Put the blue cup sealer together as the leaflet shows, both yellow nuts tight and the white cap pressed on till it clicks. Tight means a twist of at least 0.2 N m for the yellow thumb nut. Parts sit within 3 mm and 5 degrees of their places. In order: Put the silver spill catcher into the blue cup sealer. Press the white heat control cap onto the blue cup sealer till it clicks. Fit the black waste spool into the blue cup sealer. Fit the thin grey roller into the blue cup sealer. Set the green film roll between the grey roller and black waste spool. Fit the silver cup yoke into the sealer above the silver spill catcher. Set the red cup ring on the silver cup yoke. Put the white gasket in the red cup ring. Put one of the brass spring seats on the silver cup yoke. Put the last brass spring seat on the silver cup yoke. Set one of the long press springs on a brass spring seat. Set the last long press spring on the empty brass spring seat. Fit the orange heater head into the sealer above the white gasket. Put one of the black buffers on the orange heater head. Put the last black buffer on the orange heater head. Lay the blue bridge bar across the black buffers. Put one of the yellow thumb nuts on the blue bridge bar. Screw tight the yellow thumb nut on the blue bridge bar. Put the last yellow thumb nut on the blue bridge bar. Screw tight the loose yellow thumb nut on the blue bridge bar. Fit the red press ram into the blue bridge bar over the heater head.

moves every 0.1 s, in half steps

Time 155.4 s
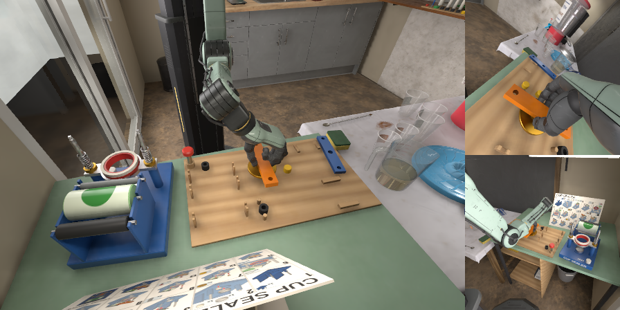C544 R523613365500600500598500519030t519532648i530581650m508581649r486550570e488565439

R454430488500522500500
R442442486502530500500
R432448485502536500500r500502499
R429444483500536500500
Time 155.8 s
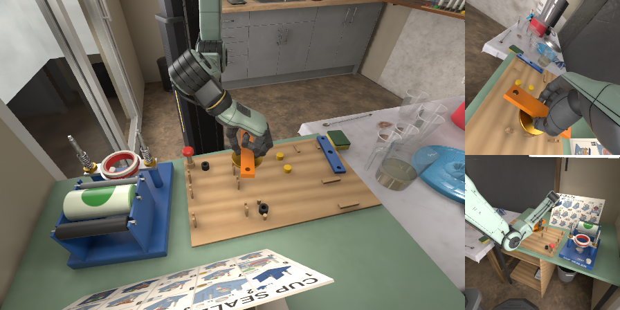C544 R511602362500600500600500498030t519532648i530581650m508581649r486551568e483566440

R429442483500536500500
R427440483500536500500
R427442483500536500500
R427442481500536502500
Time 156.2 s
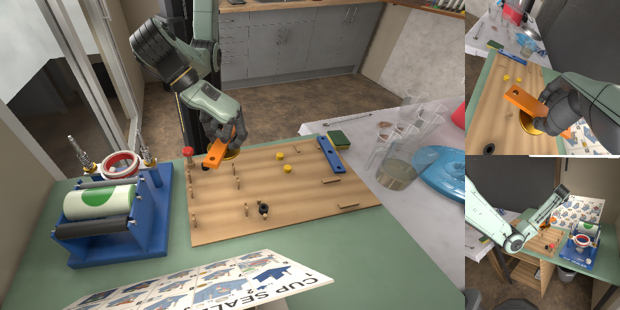C544 R493588357501600500595499467030t519532648i530581650m508581649r486552568e478566440

R427442481502536502500
R427440483500538502500
R427440483500538502500
R427442483500536500500
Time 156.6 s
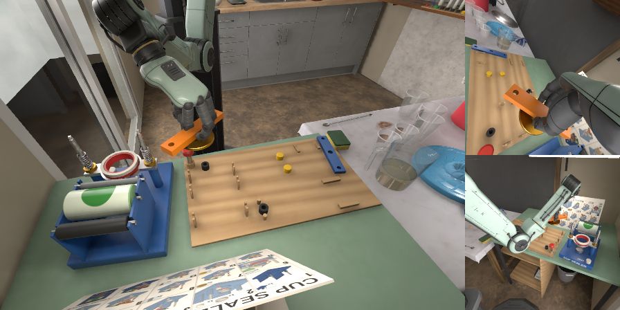C544 R476575353500600500581500442030t519532648i530581650m508581649r486552568e471564437

R429442483500536500500
R433446483500536502500
R438456486500536502500
R444466490500536500500
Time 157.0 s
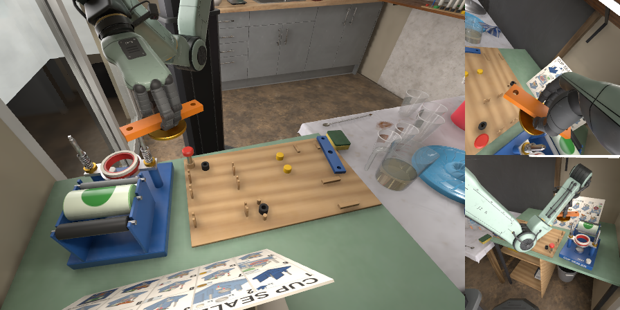C544 R462565350501600500562499421030t519532648i530581650m508581649r486552568e465561433

R442472492500534502500
R436476494500534502500
R418486493500534500500
R404494494500532500500t502530490
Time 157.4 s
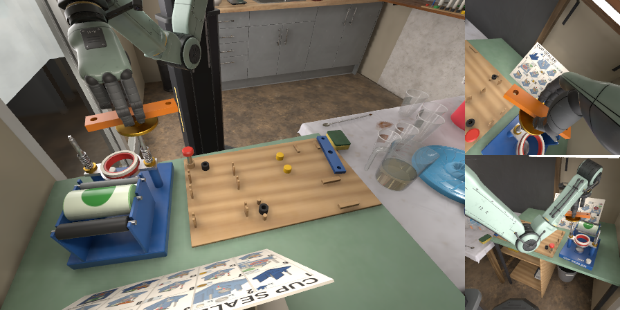C544 R445561348501600500539500408030t520532648i530581650m508581649r486552568e460559433

R402504496500534502500
R410514499500534502500
R434516502500526502500
R456512502500518502500
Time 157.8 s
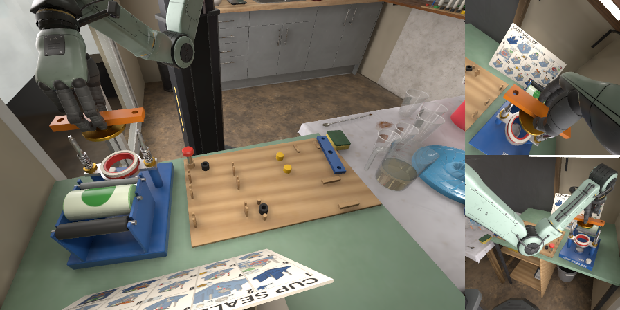C544 R428564348501600500518500402030t519532648i530581650m508581649r486552568e455558434

R478506503498510502500
hold
R502498500500500502500
hold
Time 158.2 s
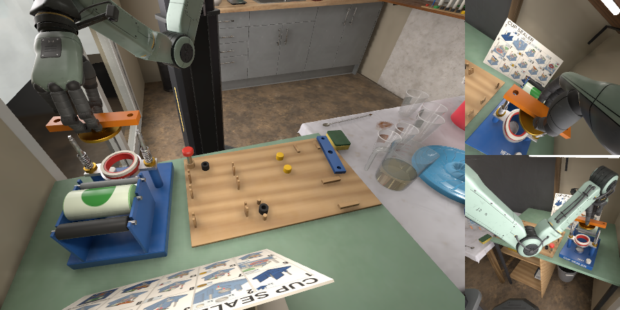C544 R426565348500600500515500401030t519532648i530581650m508581649r486552568e455559435

hold
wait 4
R502496502
hold
hold
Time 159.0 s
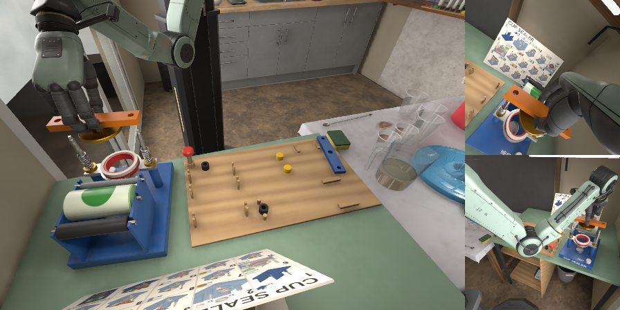C544 R426565348500600500515500401030t519532648i530581650m508581649r486552568e455559435

hold
R502512504500500498500
R504526504500500496500
R502528504
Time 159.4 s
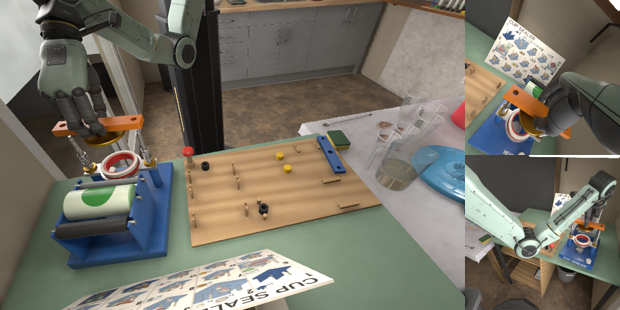C544 R427569349502600500515500401030t519532648i530581650m508581649r486552568e456560437

R500522502
R502518500
R502514500
R500514500
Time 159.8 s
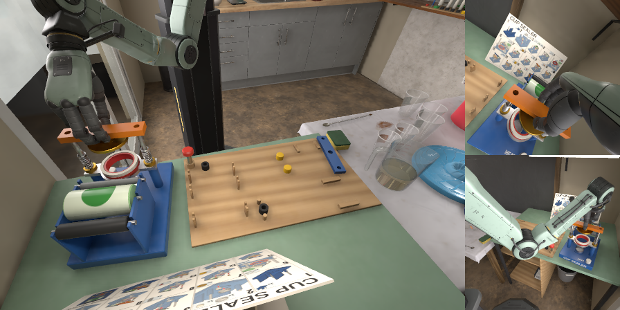C544 R427574348502600500515500401030t519532648i530581650m508581649r486552568e457561439

R500518502
R500524502
R500532502
R500532502
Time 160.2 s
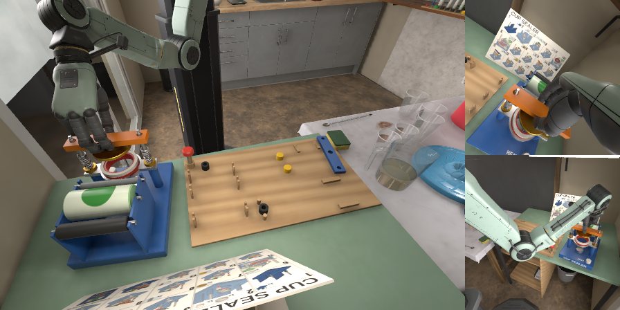C544 R427579348502600500515500401030t519532648i530581650m508581649r486552568e458562441

R500530502
R502524502
R502518502
R500508502
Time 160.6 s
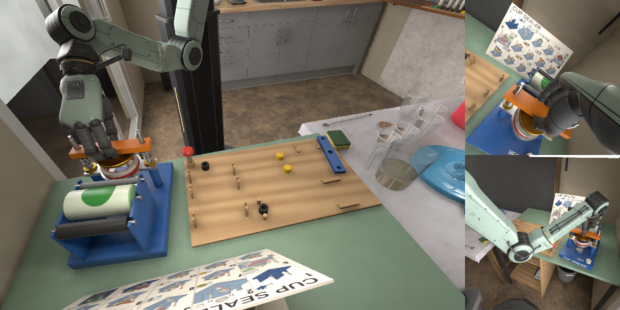C544 R427586348502600500515500401030t519532648i530581650m508581649r486552568e460564443

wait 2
R500500502t501523493i499489497m500488496
Rt500508498i500496499m500496499
Rt500499500i500501500m500501500
hold
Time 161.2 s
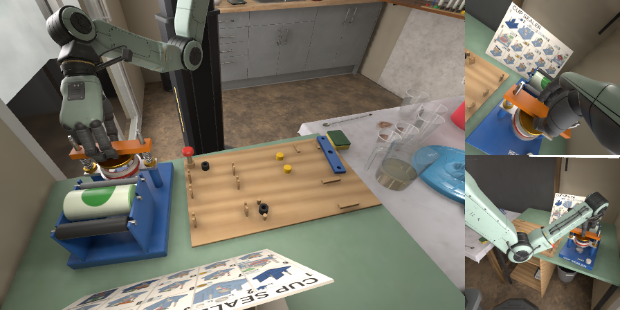C544 R426586348502600500515499401032t519531648i531582650m508582650r486552568e460564443

Rt500499500
Ri500501500m500501500
Rt500497500i500503500m500502500
Rt500494500i500505500m500505500r500498503
Rt500495500r500497507
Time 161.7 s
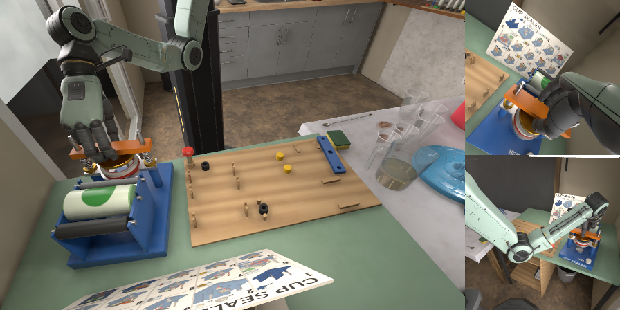C544 R426586349502600500515500401042t519526648i530587650m508586650r486551569e460564443

Rt500498500i500501500m500502500r500497508
R500496500r500499507
R500476500r500499505
R502454502t500502500i500499500m500498500r500500504
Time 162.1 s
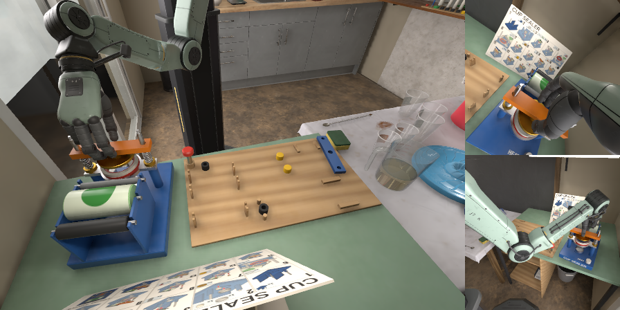C544 R426582349502600500515500401043t519525648i530587650m508587650r487548578e459563443

R509446514500498500500t500505500i500495500m500495500
R517450531500494500500r500500501
R530472555500490500500t501503500i500498500m500498500
R541492578500486500500t501511498i500495499m500495498r500500497
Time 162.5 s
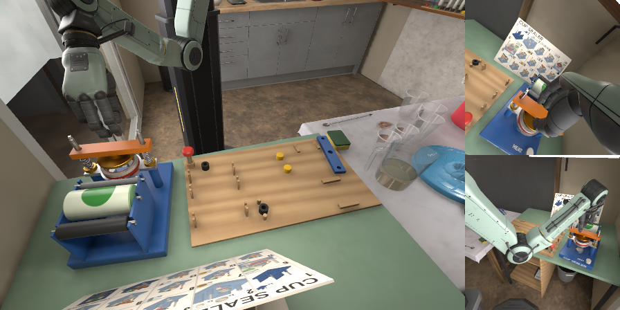C544 R432574358501600499520499402034t520530648i530583650m508583650r486548580e460564444

R543502582502486500500t500499500i501500500m500499500r500500499
R539504572502488500500t500504499i500497499m500497499r500500499
R532508547502492498500t499495501i500502500m500502501r500500502
R525516525502494498500
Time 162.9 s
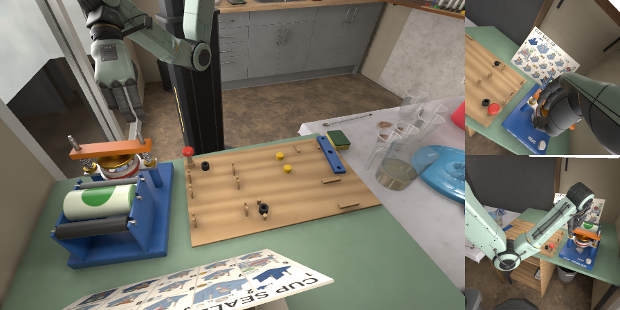C544 R439575371501600499527499404030t519532648i531581649m508581649r487548579e466569454

R536532511502492498500t500497501i500502501r500500501
R552546506502488500500
R566558504500486500500
R574566505500486500500
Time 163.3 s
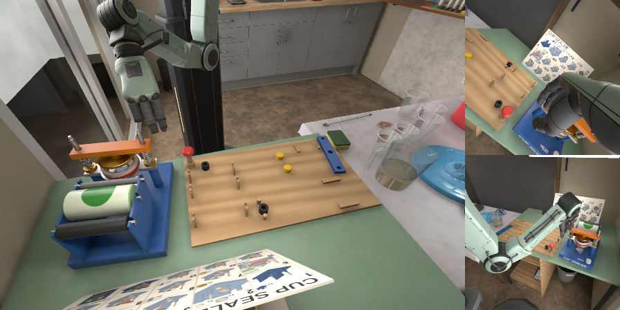C544 R452586372501600500536500407033t519530649i531583650m508582650r486548580e473572461

R576570505500486500500
R576570505500486500500
R576568505498484500500
R574570505498484500500
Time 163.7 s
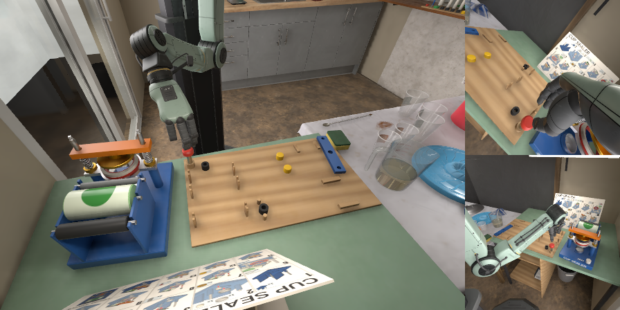C544 R468602373500600500547500412033t519530649i531582650m508582650r486548580e480574471

R564576504500488500500
R548580504500492500500
R526568503498496498500
R508550500498498498500
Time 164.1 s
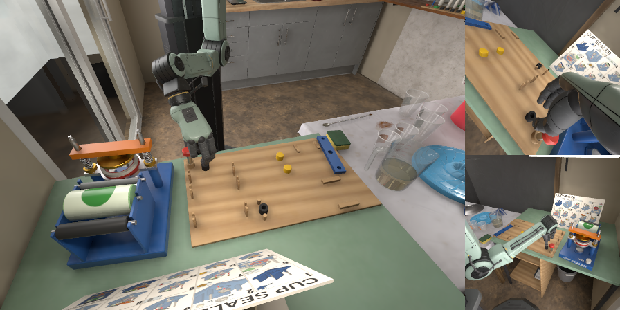C544 R477616374500600501551501414033t520530649i531582650m508582650r486548580e484574477

R500528500
hold
hold
hold
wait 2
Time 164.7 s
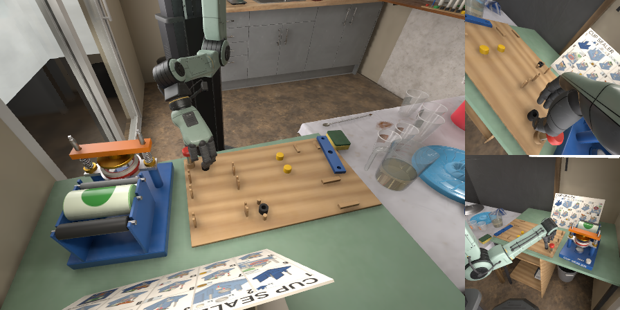C544 R477620374500600500552500414033t520530649i531582650m508582650r486548580e484574478

hold
hold
R500500498
hold
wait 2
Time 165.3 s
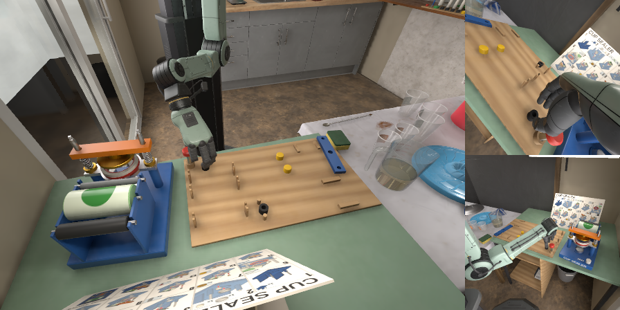C544 R477620374500600500552500414033t520530649i531582650m508582650r486548580e484574478

R500514500
R502528498
R502532498
R502528498t500502500i500498500m500498500
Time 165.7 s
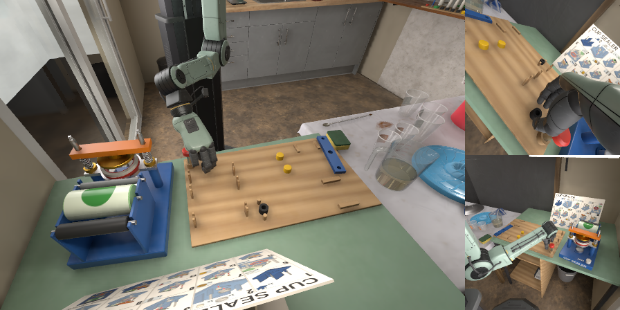C544 R477624373500600500552500414033t520530649i531582650m508582650r486548580e484574478

R500524500t500506500i500494500m500495500
R500518500
Rt500505500i500494500m500495500
Rt500504500i500494500m500495500
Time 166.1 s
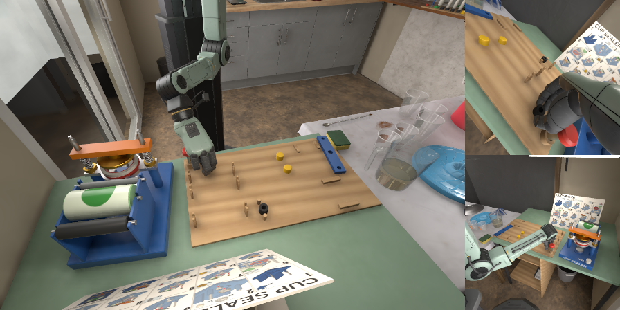C544 R477628373500600500552500414021t520536649i531576650m508576650r486548580e484574478

R500500500t500504500i500494500m500495500
Rt500499500i500500499m500495500
Rm500495500
Rm500495500
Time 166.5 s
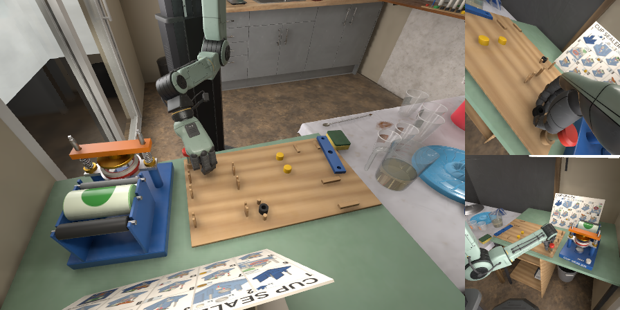C544 R477628373500600500552500414019t519535649i531575650m508570650r486548580e484574478

Rt500506499i499496500m500500499
Rt501511498i499494500m500500499r500500497
Rt501510498r500500496
Rt501508498m500498499
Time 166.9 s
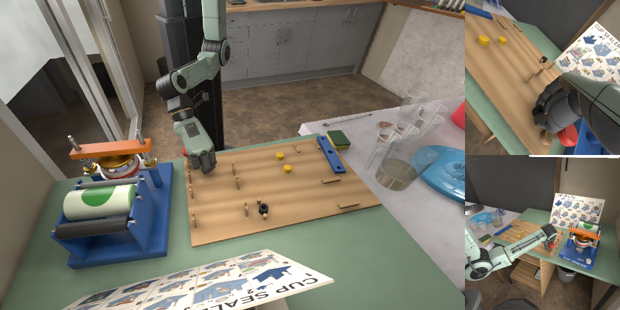C544 R477628373500600500552500414016t519537649i531574651m508571650r487549577e484574478

Rt501508498i499494498m500497499r500500497
Rt502510498i499493498r500500497
R500496500t502511497m500496498r500500497
R500476500i499493498r500501497
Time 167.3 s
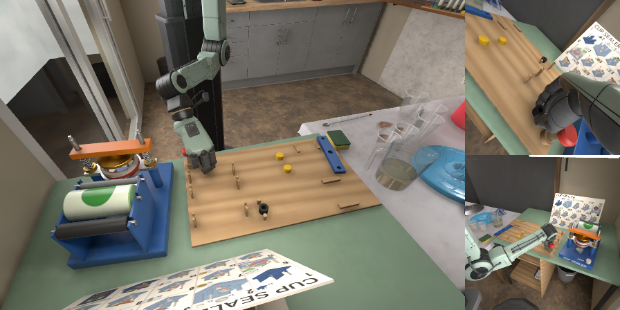C544 R477627373500600500552500414015t519538649i531574651m508570649r487549573e484574478

R500452500r500501497
R494428500t502511497r500501497
R486412501500502500500t502512497i499492497r500501497
R468412501500510500500t503513496i499491497
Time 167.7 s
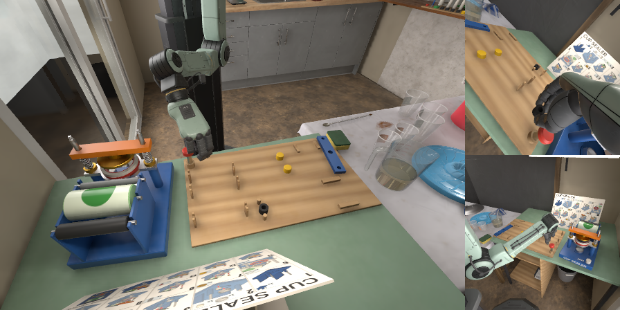C544 R475611373500600499550499414015t519538649i531574650m508570649r486550569e483574477

R450422500500518500500t503514496m499496498r500501498
R434430500502524500500i498491497r500501499
R424436499502528500500r500501499
R418438499502528500500i498490497m500498500
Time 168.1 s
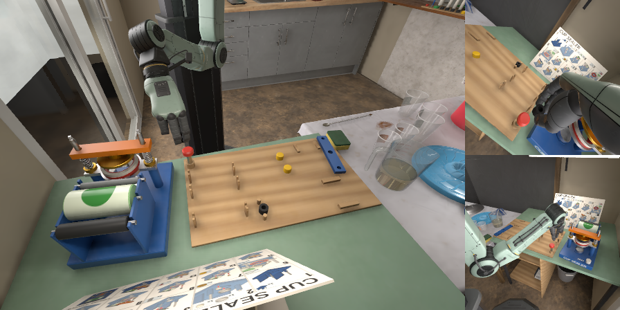C544 R460596373500600499533499406014t519539648i531575650m507568648r486551568e481574472

R416440501502528500500
R416440497502530500500
R416442493500530500500
R417444483500530502500
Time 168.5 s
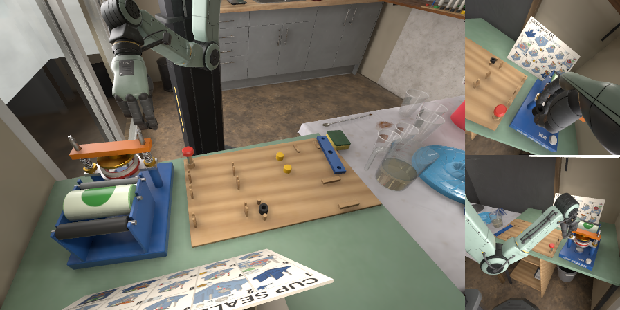C544 R444584373501600499514499401014t519539648i532575650m507569649r486552567e474572464

R417446473502530502500
R421450461502528500500
R424454449500528500500
R428460443500528502500i498489496
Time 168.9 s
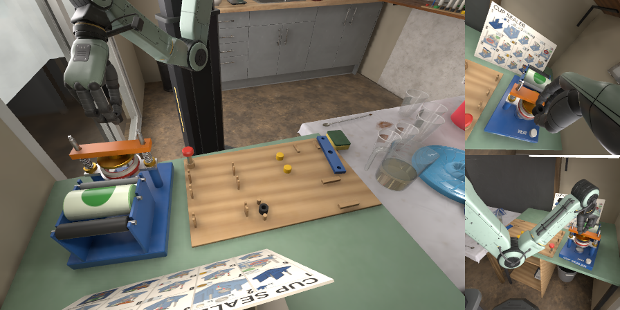C544 R424572363501600500489500401014t519539648i532575650m507569649r486552567e463567451

R430466439500530502500
R432476437500528502500
R436488438500524502500
R450498448498520502500
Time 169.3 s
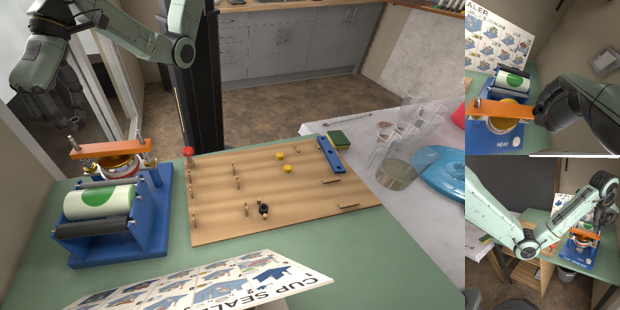C544 R410568350502600501470501405013t519539648i532574650m507569649r486552567e455560438

R465504463498514502500
R485504481
R498502494
hold
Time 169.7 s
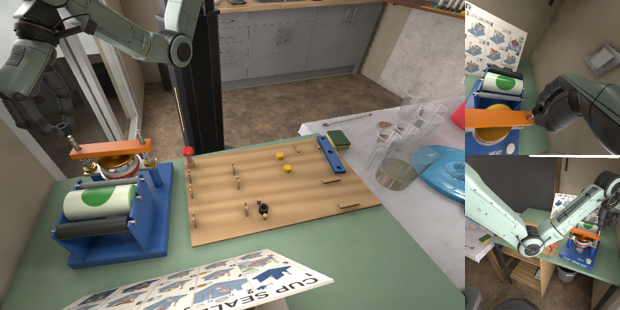C544 R406568346501600500465501406013t519539648i532574650m507569649r486552567e453558435

hold
R500500500500500502500
hold
hold
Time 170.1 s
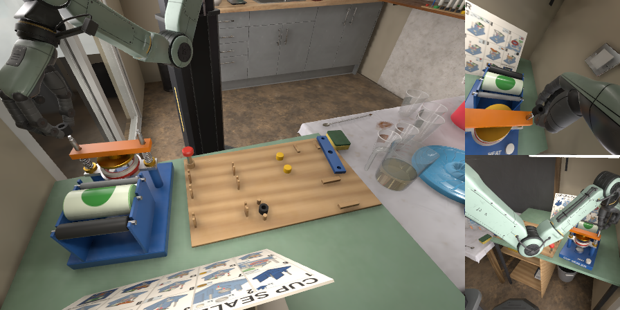C544 R406568346500600500465500406013t519539648i532574650m507569649r486552567e453558435

R500510502t504513496i497488496m501499499
R498520502
R498520502
R500518500
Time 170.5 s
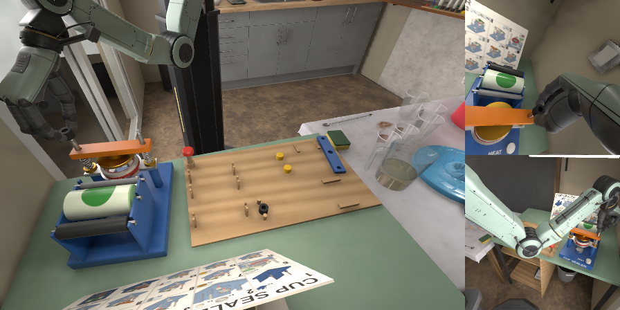C544 R406571346500600500465500406014t520539648i531574650m508569648r486552567e454559436

R500520500498502500500
R502522500
R500526500500500500500
R500530500
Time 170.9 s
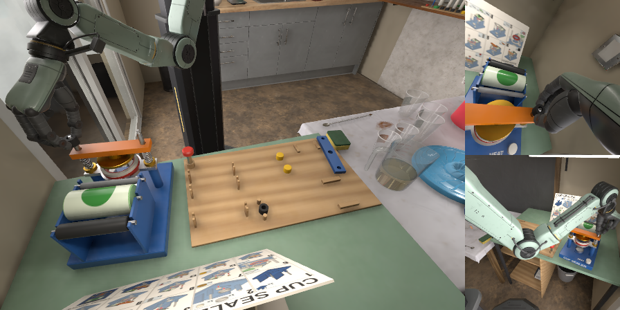C544 R406577346500600500465500406014t520538648i531574650m508569648r486552567e455560438

R500528502m500500501
R500520500
R500510500
hold
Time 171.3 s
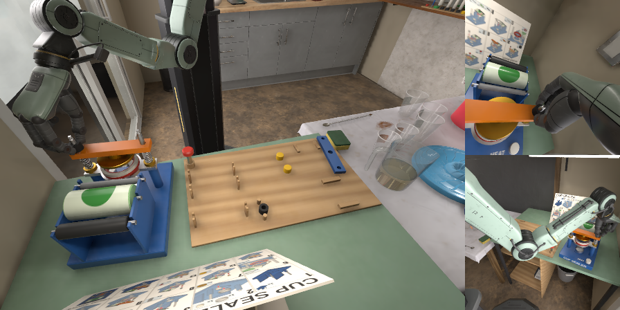C544 R406581346500600500465500406014t520538648i531574650m508569649r486552567e456561440

hold
Rt501507499i499494499
R500502500t500501500i500500501
Rt500499500i500501500m500501500
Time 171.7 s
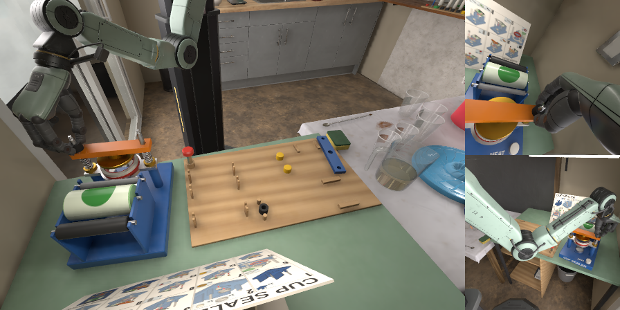C544 R406581346500600499465500406016t520537649i531575651m508569649r486552567e456561440

R500504500
Rt500499499i500501499m500502500
Rm500502500
Rt500495500i500505500m500506500r500500501
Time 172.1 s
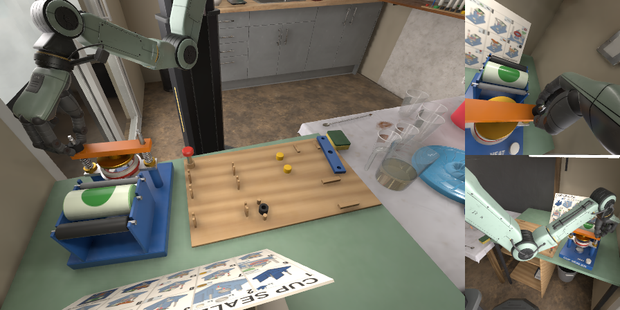C544 R406581346500600500465500406019t520536648i531576650m508571649r486552567e456561440

Rm500509500r500498506
Ri499503500r500497508
Rt500500501i499500500m500504501r500497508
R500494500r500499506
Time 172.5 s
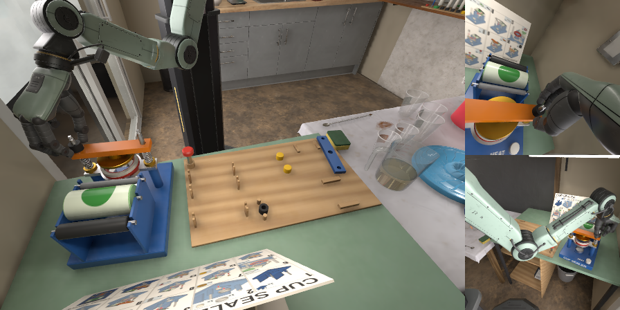C544 R406581346500600500465500406029t519531649i531580650m508579649r487548575e456561440

R500476500t500501500i500499500r500500504
R502452500
R510434500
R518430501500498500500t500499500i500501500m500501500
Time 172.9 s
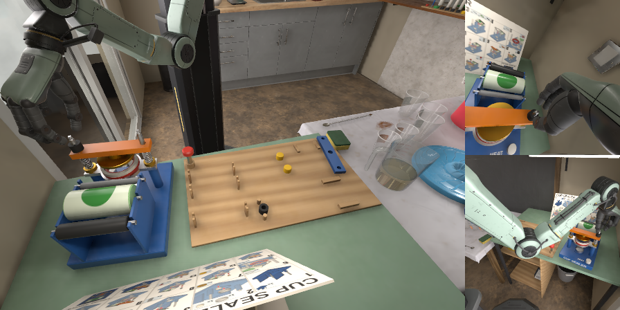C544 R408570346500600499465499406028t520532649i531580650m508579650r486548579e455559437

R532450503500490500500t500498500i500503500m500503500
R544476504502480500500t500498500
R564496504502472498500
R582506507500466498500t500499500
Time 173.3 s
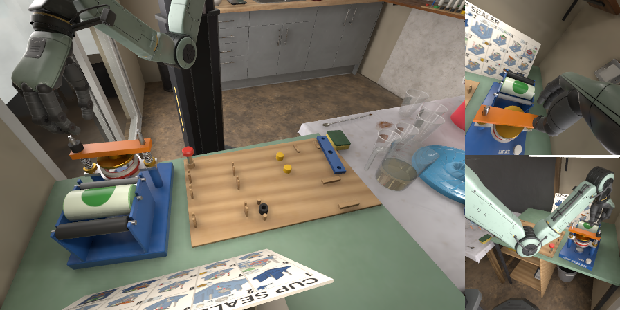C544 R419565347500600499481500402033t519531649i531582650m508582650r486548579e456559436

R590510507500464500500
R596512508500464500500
R594512508500464498500
R594514507502464498500
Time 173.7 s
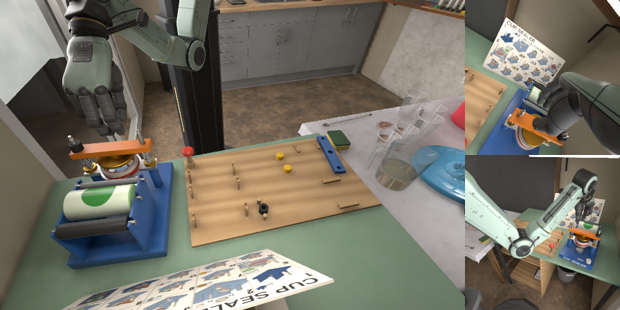C544 R438568349500600499506499400033t519530649i531583650m508582650r486548579e463563439

R594514505502464498500
R592518503500464498500
R590522501500464498500
R590528497500466498500
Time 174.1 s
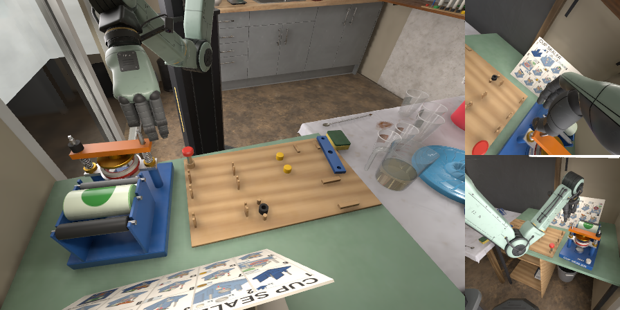C544 R458572350500600500533500406033t519530649i531583650m508582650r486548579e469565441

R584534493500466498500
R576538491500464498500
R573544487500464498500
R571548483500464500500
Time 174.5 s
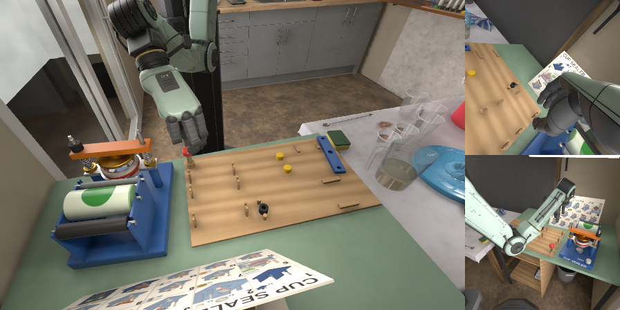C544 R476580348500600500557500418033t519530649i531583650m508582650r486548579e474566441

R571554479500464500500
R569558477498466498500
R567560476498466498500
R567558474500466498500
